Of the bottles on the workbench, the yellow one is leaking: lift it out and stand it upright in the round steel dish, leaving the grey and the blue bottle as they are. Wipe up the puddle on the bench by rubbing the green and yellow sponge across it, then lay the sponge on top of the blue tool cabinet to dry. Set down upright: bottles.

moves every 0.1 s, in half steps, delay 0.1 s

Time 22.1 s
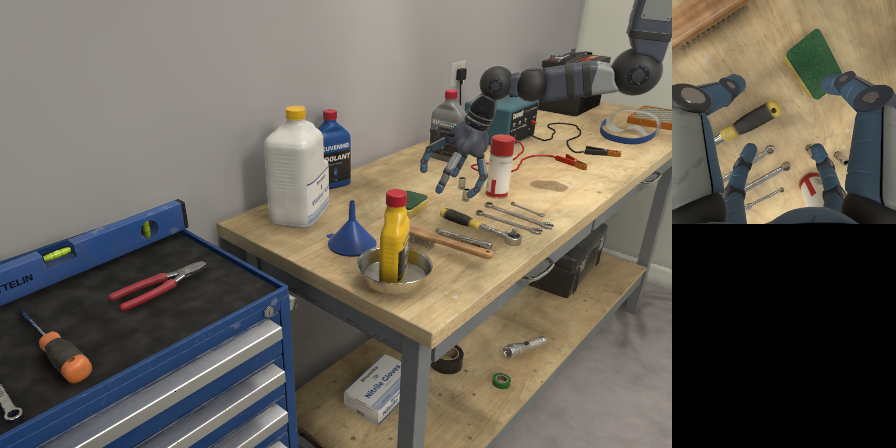C526 R563625567467594512546504589109t500437647i562500647m500562647r438500647e648556536

R500500500 B525542448
B519532460
B511519476
hold
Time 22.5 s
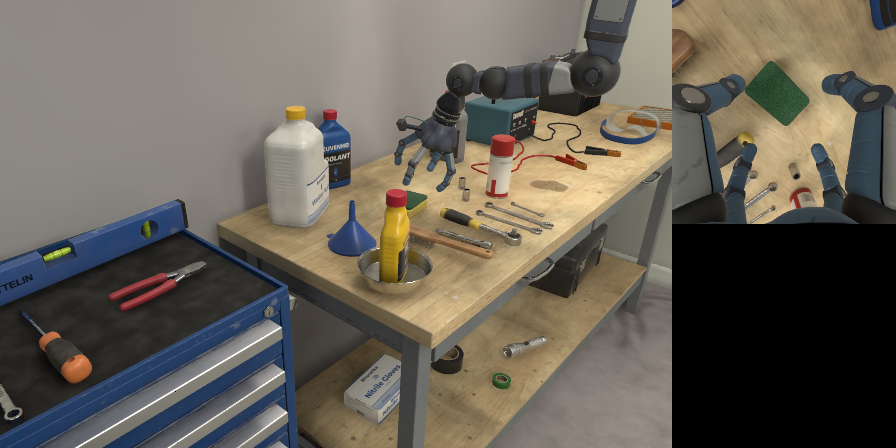C526 R548625579470594517559504581109t500437647i562500647m500562647r438500647e625556535

hold
hold
hold
hold
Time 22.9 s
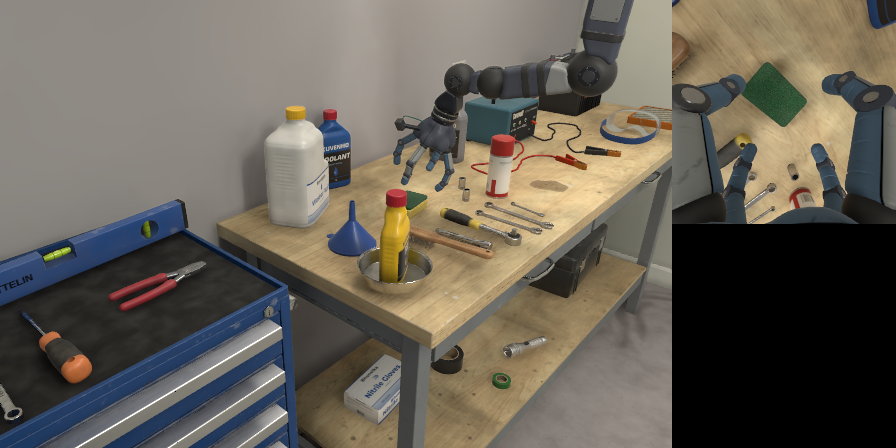C526 R549625578470594517559504581109t500437647i562500647m500563647r438500647e626556535

R496510500497500495500
R488524499493500490500
R478540501490498483500
R476554500486498475500
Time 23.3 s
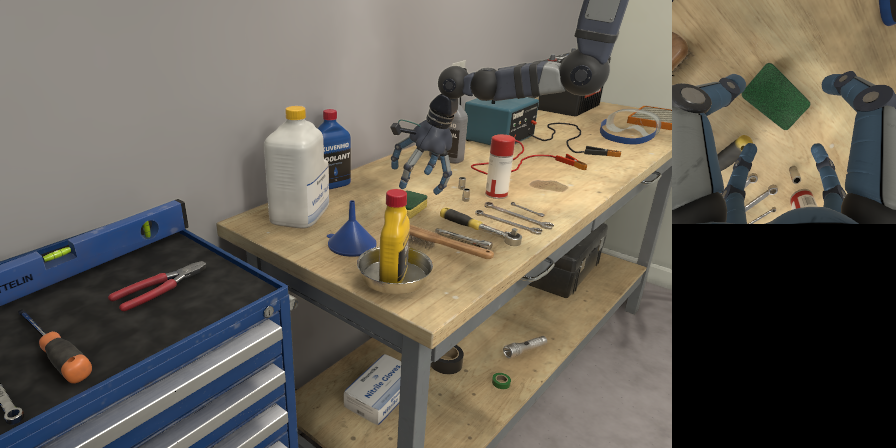C526 R548628578475596514559504581109t500437647i562500647m500563647r438500647e623556537

R475560503487500477500
R484562503489500481500t500504500i499500500m500499500r501500500
R495552503494500487500t500507500i495500500m500496500r504500500
R498534501t500510500i492500500m500492500r508500500
